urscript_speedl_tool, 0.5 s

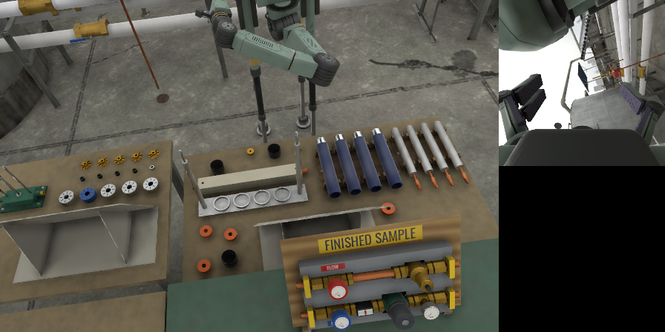R -249 786 1412, -24 -5 97, -40 91 -5, 120. Base. Camera 2007, -11 79 60, 99 13 0

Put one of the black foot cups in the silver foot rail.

speedl(in_tool([-0.168, -0.100, -0.163, 1.48, -0.50, -1.98]), a=5)
rq_move(0)
set_base([0.000, 0.000, 0.000])
